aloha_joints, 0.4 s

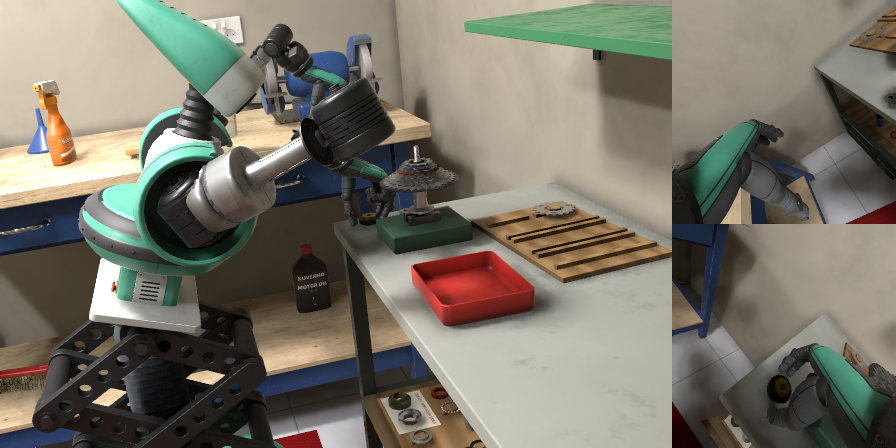R joints 140 30 -104 131 71 -69 88, 441 27 840, 0 1 -100, 94 34 1, 54, tips 15 12 124, 24 81 125, 6 82 125, -10 40 62, -21 39 58. L joints 83 83 -22 129 88 -97 42, 453 298 985, 0 -1 -100, -100 0 0, 96, tips 15 12 123, 21 -106 124, 4 -106 125, -13 -107 122, -28 -104 102. Torso joints 91. Base. Camera 109 -1364 1315, 18 93 -32, 97 -22 -12
[1.454, 1.447, -0.380, 2.255, 1.534, -1.694, 0.738, 1.00, 0.015, 0.012, 0.123, 0.021, -0.106, 0.124, 0.004, -0.106, 0.125, -0.013, -0.107, 0.122, -0.028, -0.104, 0.102, 2.438, 0.529, -1.822, 2.286, 1.244, -1.202, 1.530, 0.56, 0.015, 0.012, 0.124, 0.024, 0.081, 0.125, 0.006, 0.082, 0.125, -0.010, 0.040, 0.062, -0.021, 0.039, 0.058, 0.091, 0.000, 0.000, 0.000]

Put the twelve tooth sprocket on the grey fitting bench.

[1.454, 1.447, -0.380, 2.255, 1.534, -1.694, 0.738, 1.00, 0.015, 0.012, 0.123, 0.021, -0.106, 0.124, 0.004, -0.106, 0.125, -0.013, -0.107, 0.122, -0.028, -0.104, 0.102, 2.473, 0.545, -1.758, 2.262, 1.337, -1.233, 1.470, 1.00, 0.015, -0.012, 0.123, 0.024, 0.105, 0.124, 0.006, 0.106, 0.125, -0.010, 0.040, 0.066, -0.021, 0.039, 0.060, 0.091, 0.000, 0.000, 0.000]
